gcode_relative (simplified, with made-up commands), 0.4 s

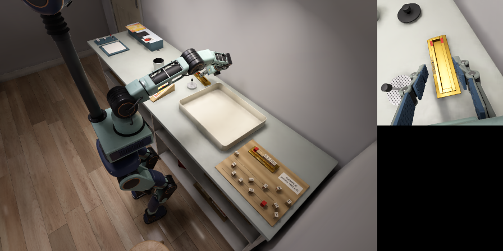R 707 276 873, 4 67 -74, 100 -7 -1, 54. Base. Camera -96 -673 1714, 38 54 -75, 83 -55 3

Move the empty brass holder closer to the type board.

G91 G1 X3.2 Y25.0 Z-27.3
